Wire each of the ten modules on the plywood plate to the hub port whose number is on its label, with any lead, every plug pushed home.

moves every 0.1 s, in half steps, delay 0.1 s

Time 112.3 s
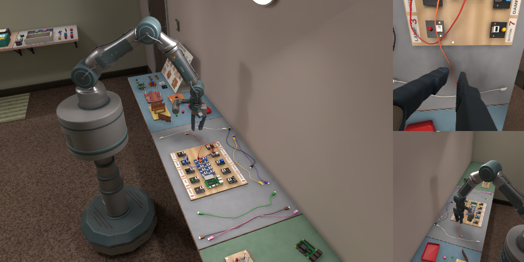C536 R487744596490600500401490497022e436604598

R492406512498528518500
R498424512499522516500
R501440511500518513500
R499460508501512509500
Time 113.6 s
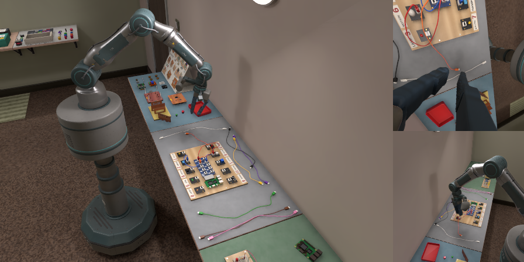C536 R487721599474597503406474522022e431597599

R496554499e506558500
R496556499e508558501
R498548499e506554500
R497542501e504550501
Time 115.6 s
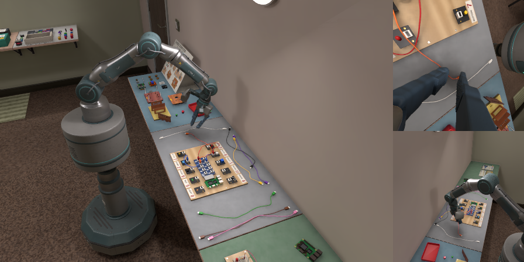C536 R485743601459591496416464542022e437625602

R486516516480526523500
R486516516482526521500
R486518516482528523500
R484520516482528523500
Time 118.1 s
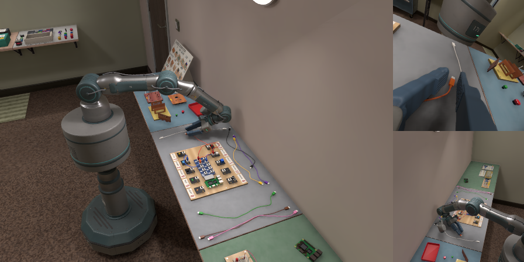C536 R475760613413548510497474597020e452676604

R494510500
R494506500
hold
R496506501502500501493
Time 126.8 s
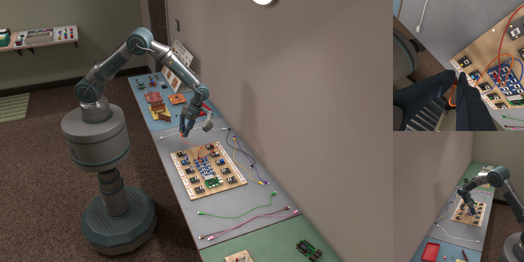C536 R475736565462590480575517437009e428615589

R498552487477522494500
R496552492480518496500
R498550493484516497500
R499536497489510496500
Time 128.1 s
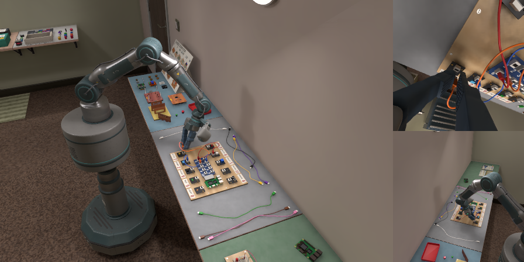C536 R475754561461587468560497420009e437627590

R500516500
R497512501
R496508501
R497504501
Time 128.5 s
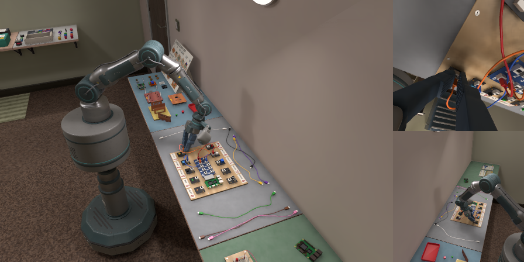C536 R475758561461586468558497419009e439630589

R497502501
R496504499
R495504496
R495508496
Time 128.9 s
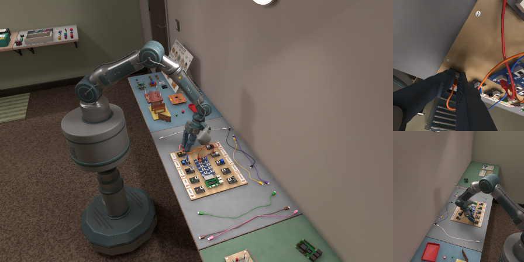C536 R475759561461586468559497419008e439631590

R492512497499500497500
R492516499495500496500
R490518499493500496500
R490520499494500498500
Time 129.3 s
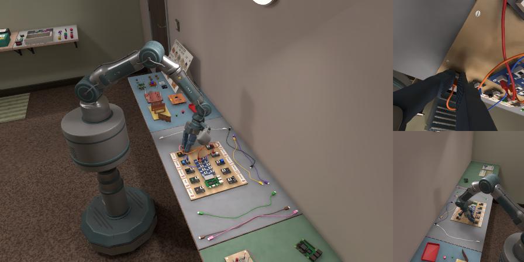C536 R475759561461586467559495419008e439631590

R490518499
hold
hold
R494508500
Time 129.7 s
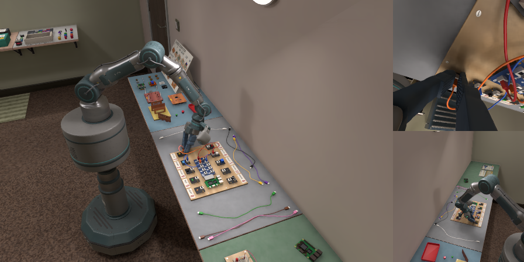C536 R475760561462585464559493419008e440632591

R496500499501500498508
R499498497
hold
hold
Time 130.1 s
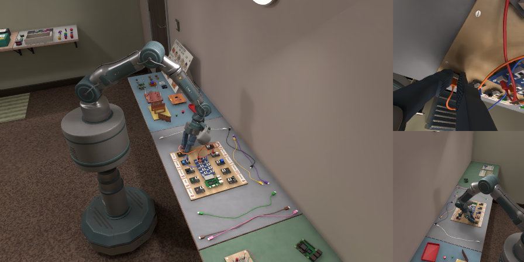C536 R475760561462585465559493419016e440632591

R496494499
R500488500
R504478501
R511464504
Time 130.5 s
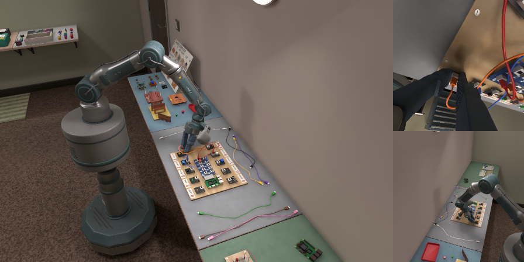C536 R476759561462586465559493419016e439631591

R515448507501500498506
R516432510503500492500
R513422513507500485500
R511418518512498477500
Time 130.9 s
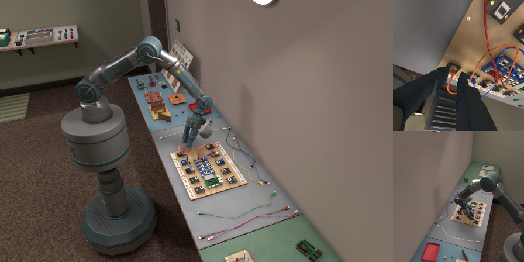C536 R479749562465587466558492419022e436626592

R513420525517498470500
R513432532518498464500
R513450536518498464500
R512468540518498464500
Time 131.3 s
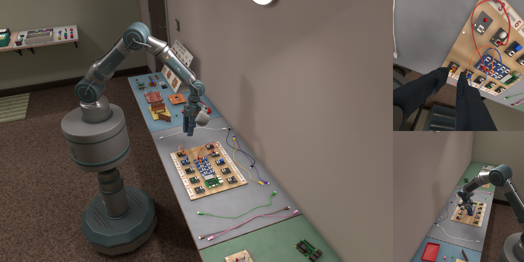C536 R482734568485596475558488419022e424609592

R517478544520498465500
R519486544520498465500
R523490546520498465500
R528498549518498464500
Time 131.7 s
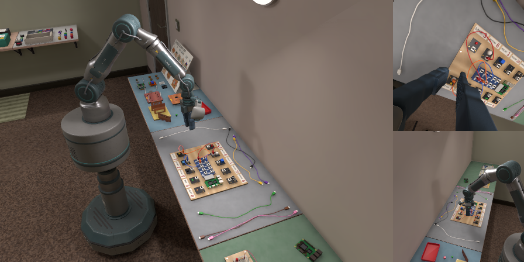C536 R485731576509599488556485418022e414600593

R531502551518496464500
R533506547517496468500
R532506542515498473500
R532508538512498477500
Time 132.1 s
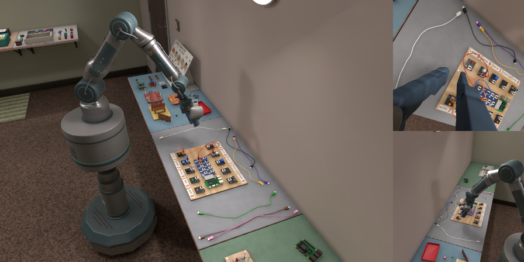C536 R492732586532595500553482417022e410598593

R525508532511498480500
R520506523508498484500
R518504521507500485500
R518504521506500487500
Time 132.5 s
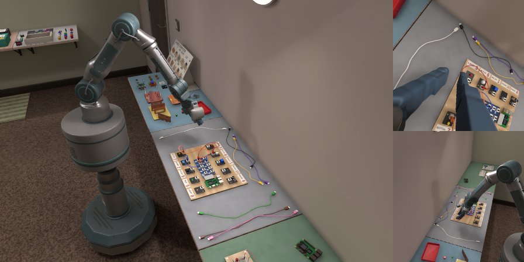C536 R497734591543590506552481417022e412599594

R516504520508500488500
R518506521509498486500
R523508525508498484500
R530510529508498482500
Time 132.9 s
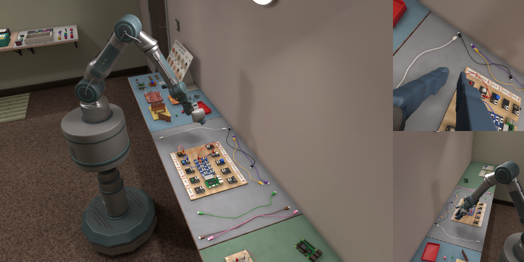C536 R501736596550586511551481416022e415601594

R534510530508498482500
R537516534511498480500
R551522543513498473500
R564532553516498465500
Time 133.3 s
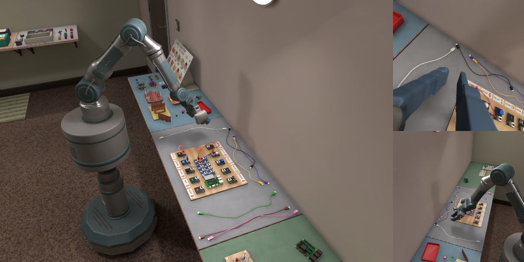C536 R509739602560578517549480415022e420606595

R574540556517498463500
R574546555518498464500
R568548548518498466500
R558546541517498470500
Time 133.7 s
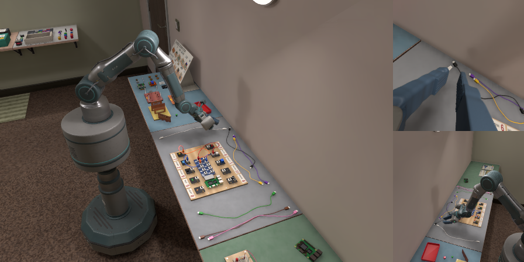C536 R524748613576559526545479413022e433620597

R545542530513498475500
R532536519511498479500
R520528511507498485500
R511516506505500491500
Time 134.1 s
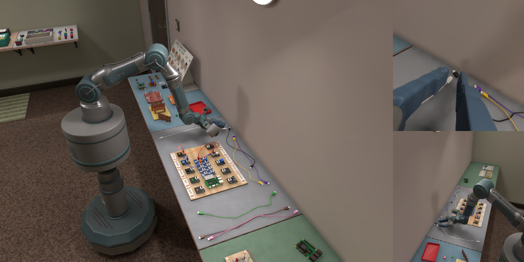C536 R533756618584544531543479412022e443638599

R503506503
hold
hold
R504504506501496498500
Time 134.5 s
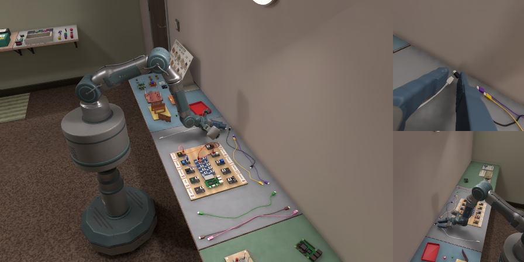C536 R534758619585542531542479412022e445642599

R511512510
R511518510500496500500
R504512508
R499504504
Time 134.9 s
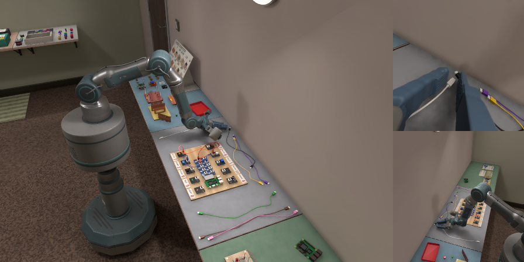C536 R536761621585541534545479413022e446646599

R499498502
R499498502
hold
R497498501501500498492
hold
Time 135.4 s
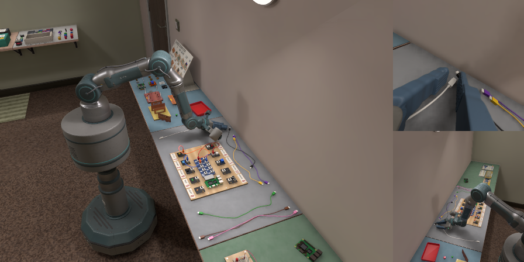C536 R536762621585541534545480413022e447647599

hold
hold
hold
R494498498
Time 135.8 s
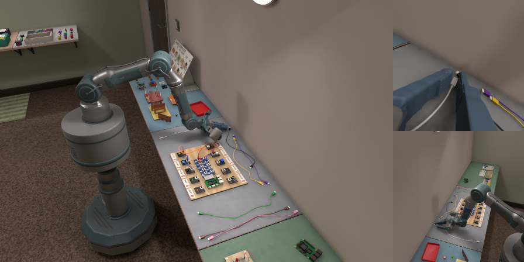C536 R536762621585541534545479413014e447647599

R491498495
R493500496
R496500499
hold
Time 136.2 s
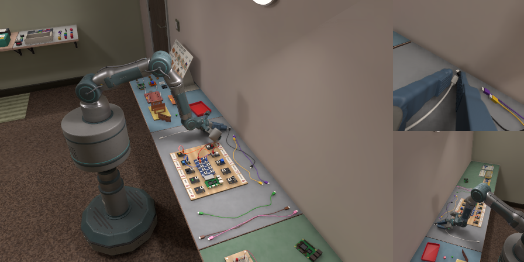C536 R535762620585541534545479413014e447647599

R497500501500500500493
hold
hold
hold
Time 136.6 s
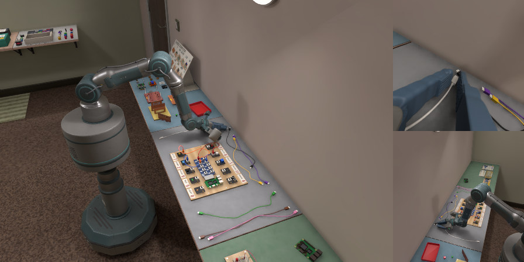C536 R535763621585541534545480413008e447647599

hold
R498492499
R496484499
R492470499
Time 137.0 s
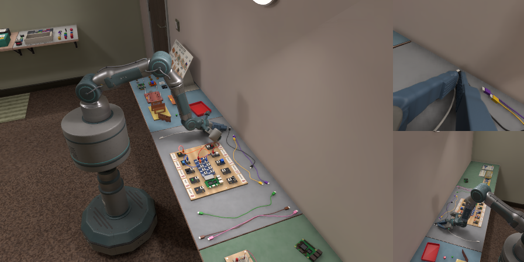C536 R535762621585541534545480413003e447647599

R485464499
R487472500
hold
hold
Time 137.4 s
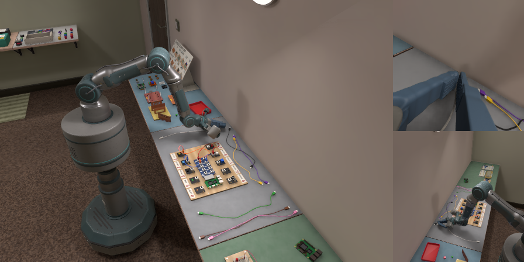C536 R534757620585541534545479413002e445642599

hold
hold
R497494497498500499516
R497494495
